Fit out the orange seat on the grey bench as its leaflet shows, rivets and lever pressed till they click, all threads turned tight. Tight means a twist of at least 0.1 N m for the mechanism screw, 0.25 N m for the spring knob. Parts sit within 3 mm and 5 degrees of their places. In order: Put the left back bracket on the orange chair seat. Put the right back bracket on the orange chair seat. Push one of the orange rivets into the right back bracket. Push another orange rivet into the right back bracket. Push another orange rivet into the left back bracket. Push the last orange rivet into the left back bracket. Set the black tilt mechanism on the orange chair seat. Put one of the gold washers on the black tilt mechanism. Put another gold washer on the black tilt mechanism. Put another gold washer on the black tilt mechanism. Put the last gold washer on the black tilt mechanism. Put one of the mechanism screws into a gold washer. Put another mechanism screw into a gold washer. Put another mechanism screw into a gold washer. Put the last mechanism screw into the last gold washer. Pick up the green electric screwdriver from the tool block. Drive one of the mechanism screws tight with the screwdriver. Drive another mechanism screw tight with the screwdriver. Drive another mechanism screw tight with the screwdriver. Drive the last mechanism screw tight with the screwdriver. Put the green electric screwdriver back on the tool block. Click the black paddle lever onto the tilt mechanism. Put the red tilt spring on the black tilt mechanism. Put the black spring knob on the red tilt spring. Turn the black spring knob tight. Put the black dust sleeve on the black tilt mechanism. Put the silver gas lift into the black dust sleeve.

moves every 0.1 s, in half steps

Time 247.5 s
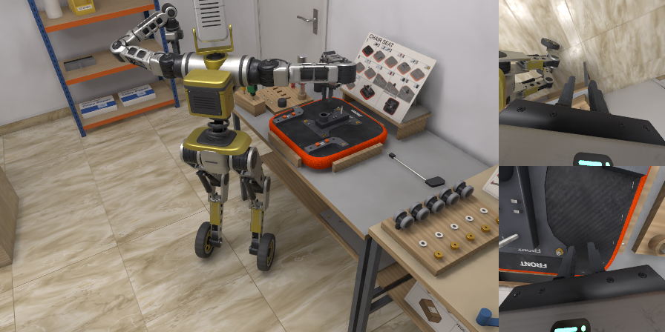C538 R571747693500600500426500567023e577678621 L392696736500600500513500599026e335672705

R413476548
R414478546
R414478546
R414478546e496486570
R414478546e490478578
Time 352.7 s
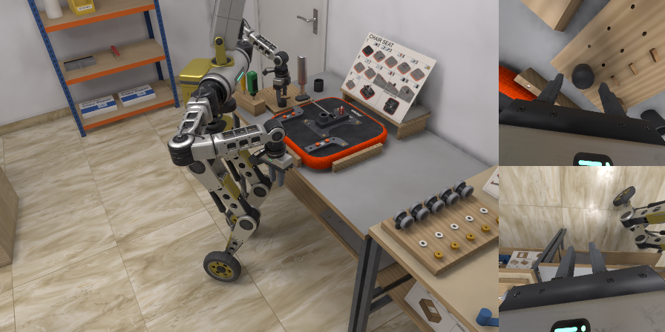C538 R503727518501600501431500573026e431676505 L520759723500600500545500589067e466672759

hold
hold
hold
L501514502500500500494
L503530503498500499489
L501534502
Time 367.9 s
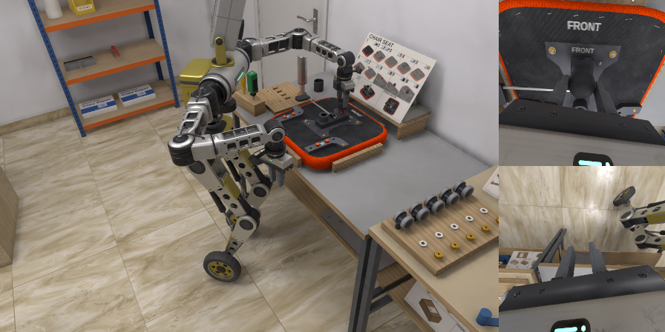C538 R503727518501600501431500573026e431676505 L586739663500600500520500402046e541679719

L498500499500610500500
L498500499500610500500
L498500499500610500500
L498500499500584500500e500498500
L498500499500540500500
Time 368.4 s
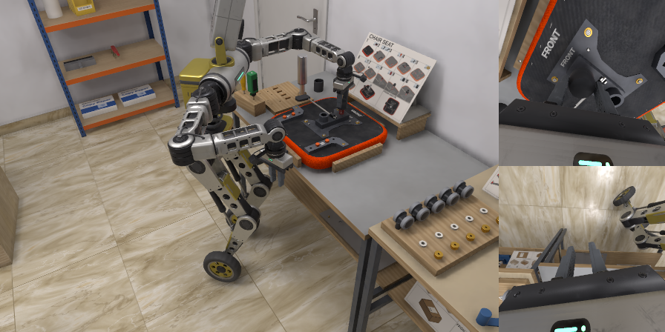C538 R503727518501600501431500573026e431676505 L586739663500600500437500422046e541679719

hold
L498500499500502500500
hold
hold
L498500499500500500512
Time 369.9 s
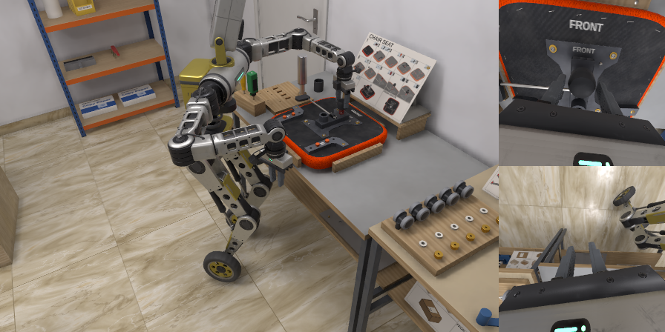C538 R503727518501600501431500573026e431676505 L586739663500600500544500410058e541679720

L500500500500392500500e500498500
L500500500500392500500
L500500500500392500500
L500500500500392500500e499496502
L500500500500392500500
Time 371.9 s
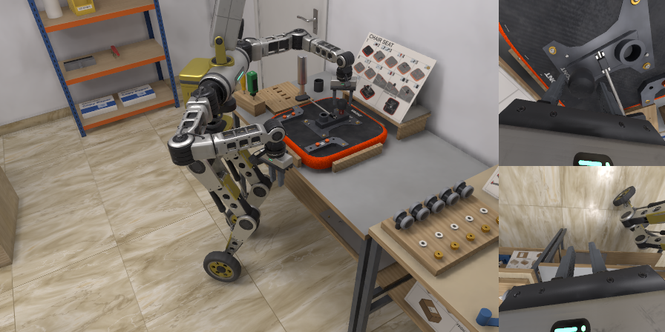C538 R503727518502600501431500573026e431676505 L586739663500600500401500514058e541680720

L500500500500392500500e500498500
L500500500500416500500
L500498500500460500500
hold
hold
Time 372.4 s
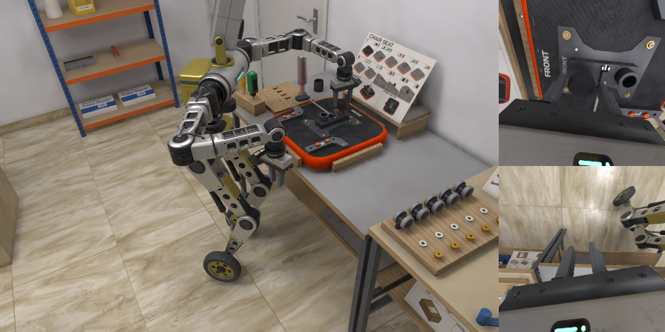C538 R503727518501600501431500573026e431676505 L586739663500600501406500466058e541680719

L500500500500500500460
L500500500500500500460
L500500500500500500460
L498500499500500500490
L498502499500526500490
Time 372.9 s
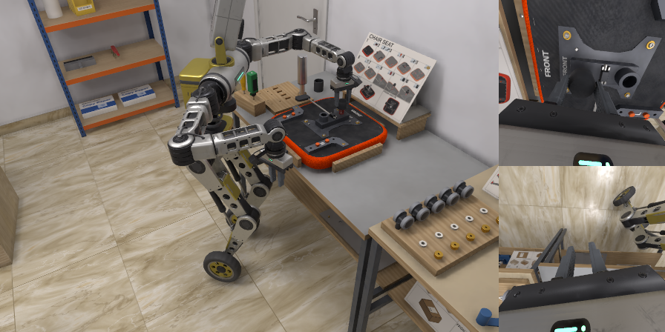C538 R503727518501600501431500573026e431676505 L586738663500600501406500466047e541680719

L498502499500570500490
L498502499500598500500
L498502499500608500500e499496502
L498502499500610500500
L498502499500610500500
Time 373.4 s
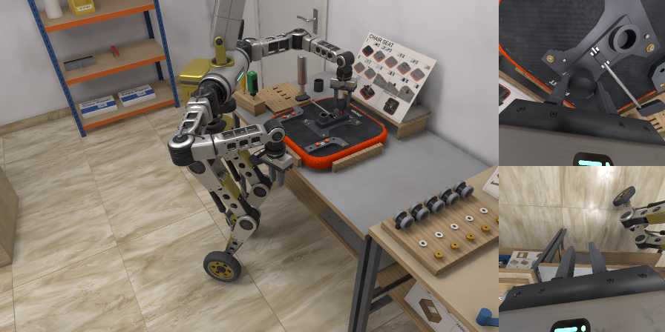C538 R503727518501600501431500573026e431676505 L586739663501600500418501557047e541679720

L498502499499608502500
L498502499499608502500e500498500
L498502499500610500500
L498502499500610500500
L498502499502608501500e500496500
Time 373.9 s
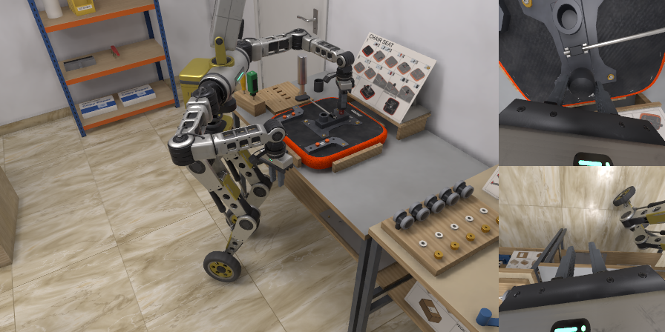C538 R503727518501600501431500573026e431676505 L586739663501600499507501600047e540680720

L498502499502608501500
L498502499502608501500
L498502499502608501500
L498502499502610501500e500494500
L498502499502610501500
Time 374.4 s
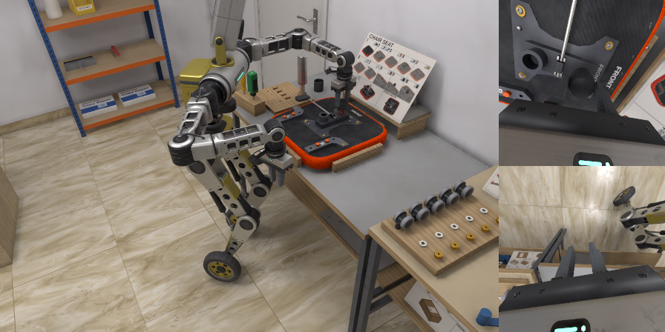C538 R503727518501600501431500573026e431676505 L586739663500600499589500546047e540679720

L498502499502608501500
L498502499502608501500
L498502499502608501500
L498502499500608500500e500498500
L498502499500610500500
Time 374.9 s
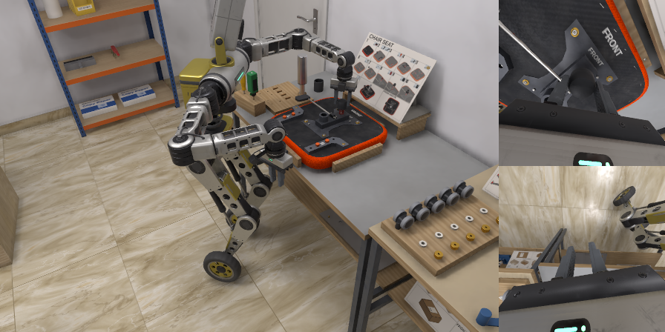C538 R503727518501600501431500573026e431676505 L586739663499600500585500448047e541679720

L498502499500610500500
L498502499500608500500e500498500
L498502499500608500500
L498502499500608500500
L498502499500608500500
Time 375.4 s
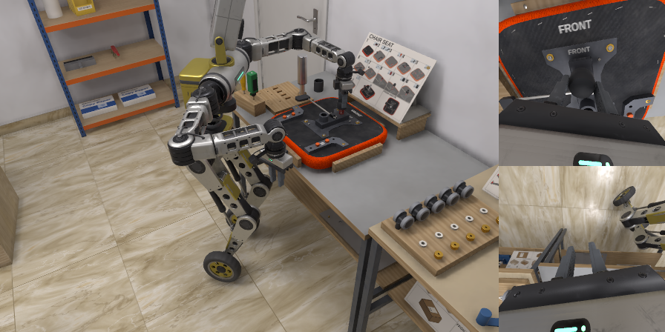C538 R503727518501600501431500573026e431676505 L586739663500600500499500400047e541679719

L498502499500608500500e499492502
L498502499500608500500
L498502499500584500500
L498500499500542500500
hold
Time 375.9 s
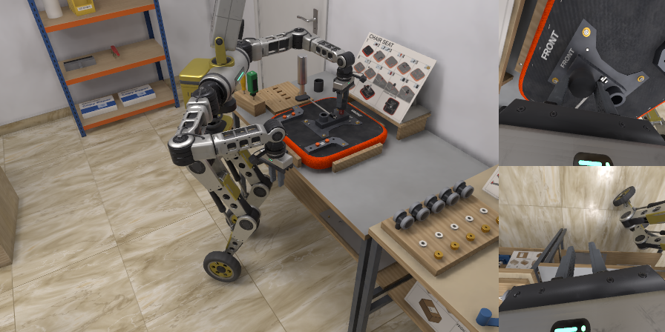C538 R503727518501600501431500573026e431676505 L586739663500600500435500424047e541679719

hold
L498500499500498500512
hold
hold
L502500501
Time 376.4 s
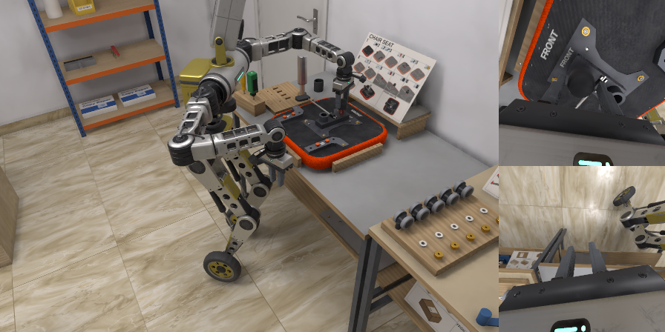C538 R503727518501600501431500573026e431676505 L586739663500600500436500424059e541679719

L502500501500492500500
L500500500500454500500
L500500500500414500500
L500500500500396500500
L500500500500392500500e499494502
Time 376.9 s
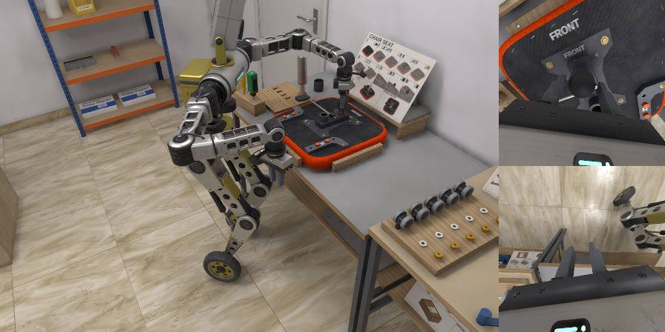C538 R503727518501600501431500573026e431676505 L586739663500600500494500400059e541680719

L500500500500392500500
L500498500500392500500
L500500500500392500500
L500502500500392500500
L500502500500392500500e500498500
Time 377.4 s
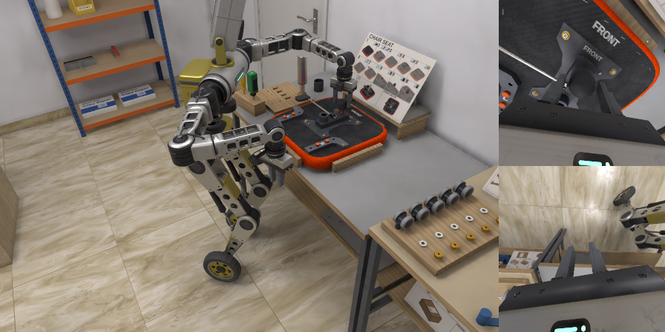C538 R503727518501600501431500573026e431676505 L586739663500600500583500444059e541680720

L500500500500390500500
L500498500500390500500
L500500500500392500500
L501500498500392500500e500498500
L500500500500392500500
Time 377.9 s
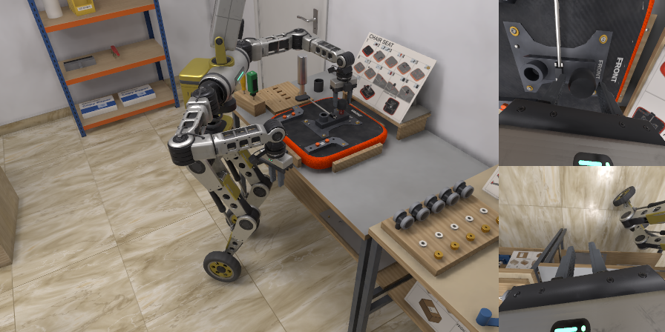C538 R503727518501600501431500573026e431676505 L586739663500600500591500542059e541680720

L500500500500392500500
L500500500500392500500e500500500
L500500500500392500500
L500500500500392500500e500498500
L500500500500392500500
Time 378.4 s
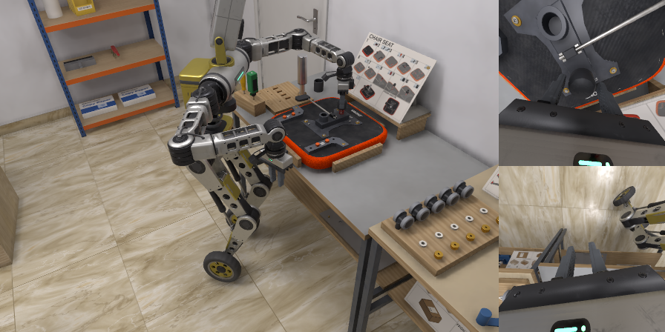C538 R503727518501600501431500573026e431676505 L586739663500600500511500599059e541680720

L500500500500392500500
L500500500498392499500e499498502
L500500500498392499500
L500500500500392500500
L500500500500392500500
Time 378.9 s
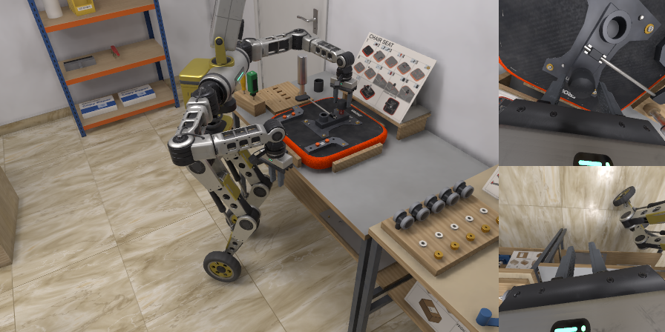C538 R503727518501600501431500573026e431676505 L586739663500600500421500561059e541680720

L500500500500392500500e500496500
L499500502500392500500
L500500500500392500500
L500502500500398500500
L500500500500436500500
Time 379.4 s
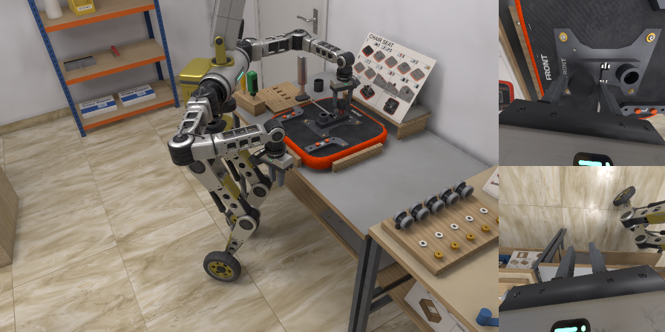C538 R503727518501600501431500573026e431676505 L586739663500600500403500475059e541680720

hold
hold
L500500500500500500460
L500500500500500500460
L500500500500500500460
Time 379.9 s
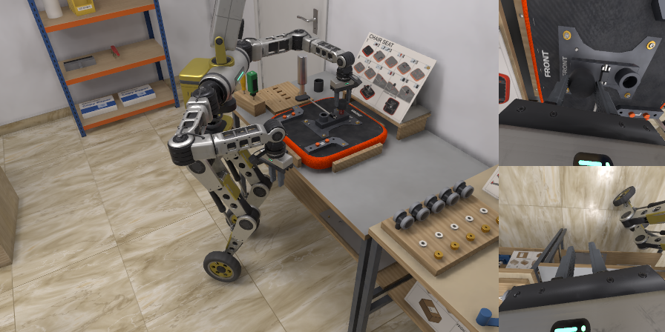C538 R503727518501600501431500573026e431676505 L586739663500600500406500465047e541680720

L498500499500500500490
L498500499500508500490
L500500500500546500490e499492502
L500500500500588500500
L498500499500606500500
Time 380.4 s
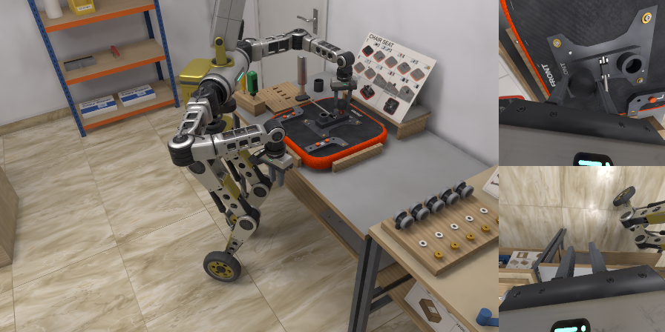C538 R503727518501600501431500573026e431676505 L586739663500600500400500509046e541680720

L498500499500608500500
L498500499500608500500e500498500
L498500499500608500500
L498500499500608500500
L498500499500608500500e499494502
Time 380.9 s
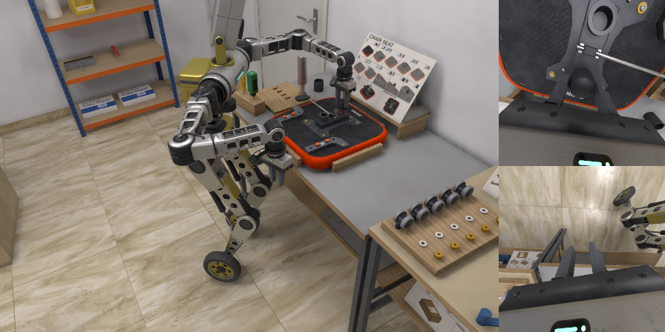C538 R503727518501600501431500573026e431676505 L586739663500600500456500590046e541680720

L498500499500610500500
L498500499500610500500
L498500499500608500500
L498500499500608500500
L498500499500608500500e500498500
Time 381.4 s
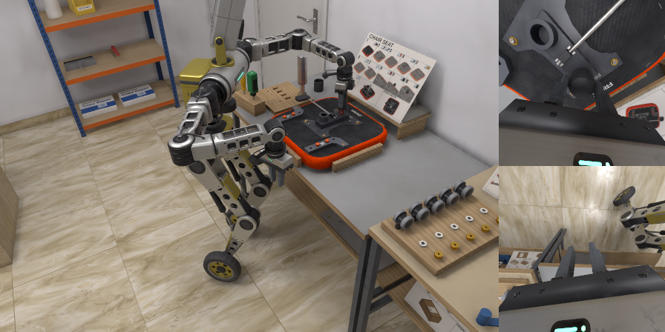C538 R503727518501600501431500573026e431676505 L586739663500600499554500584046e541680720

L498500499500608500500
L498500499500608500500
L498500499500610500500e503496497
L498500499500610500500
L498500499500608500500
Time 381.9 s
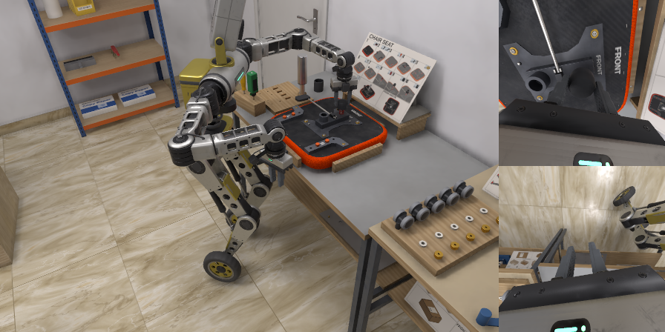C538 R503727518501600501431500573026e431676505 L586739663500600499600500497046e541679720

L498500499500608500500
L498500499500608500500e500496500
L498500499500608500500
L498500499500608500500
L500500500500610500500
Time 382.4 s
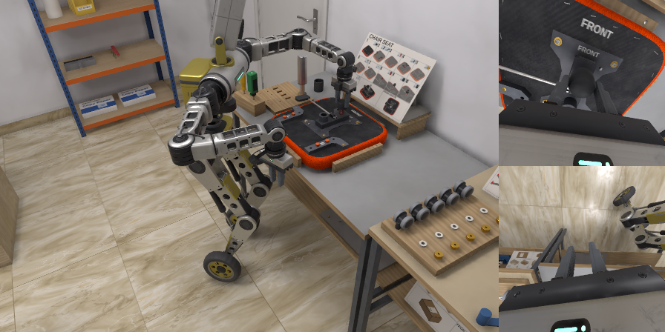C538 R503727518501600501431500573026e431676505 L586739663500600500549500413046e541679720

L500500500500610500500e500498500
L500500500500608500500
L500500500500608500500
L500500500500608500500e500498500
L500500500500600500500
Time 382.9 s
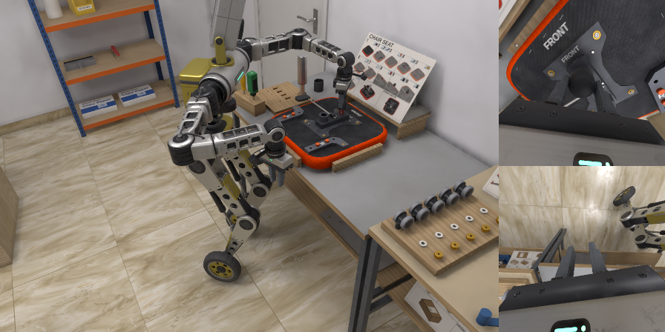C538 R503727518502600501431500573026e431676505 L586739663500600500451500413046e541679719

L500500500500562500500
L500500500500522500500
hold
hold
L500500500500500500512
hold
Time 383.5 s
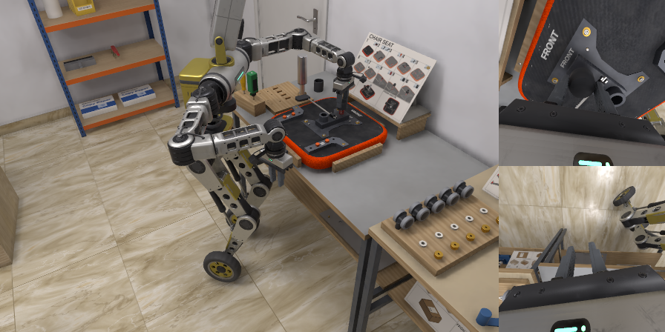C538 R503727518501600501431500573026e431676505 L586739663500600500436500423046e541679719

hold
hold
L500500500500492500500
L500500500500454500500
L500500500500414500500e499494502
